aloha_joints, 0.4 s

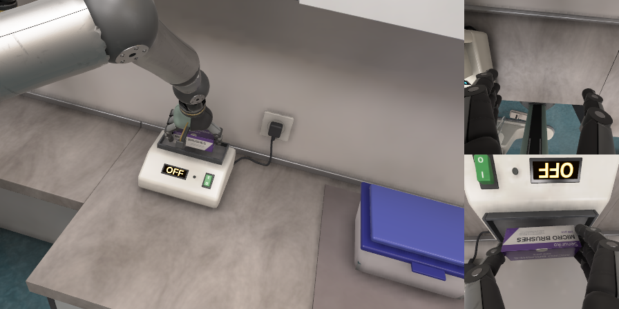R joints -60 133 17 79 -18 14 37, 675 -492 137, 44 5 -90, -7 100 2, 105, tips 0 -62 145, 23 59 147, 0 61 147, -23 60 147. L joints 54 -17 -16 60 8 -116 106, 671 -3 208, 0 0 -100, 0 -100 0, 126, tips 0 76 145, 23 -74 147, 0 -74 147, -23 -74 147. Torso joints 801. Camera -113 -707 780, 76 10 -65, 25 -96 13
[0.945, -0.294, -0.277, 1.040, 0.135, -2.016, 1.846, 1.00, 0.000, 0.076, 0.145, 0.023, -0.074, 0.147, 0.000, -0.074, 0.147, -0.023, -0.074, 0.147, -1.054, 2.325, 0.291, 1.387, -0.309, 0.246, 0.642, 0.83, 0.000, -0.062, 0.145, 0.023, 0.059, 0.147, 0.000, 0.061, 0.147, -0.023, 0.060, 0.147, 0.801]

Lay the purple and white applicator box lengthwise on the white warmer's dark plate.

[0.945, -0.294, -0.277, 1.040, 0.135, -2.016, 1.846, 1.00, 0.000, 0.076, 0.145, 0.023, -0.074, 0.147, 0.000, -0.074, 0.147, -0.023, -0.074, 0.147, -1.052, 2.295, 0.301, 1.432, -0.276, 0.149, 0.652, 0.72, 0.000, -0.055, 0.147, 0.023, 0.054, 0.148, 0.000, 0.057, 0.148, -0.023, 0.053, 0.148, 0.802]
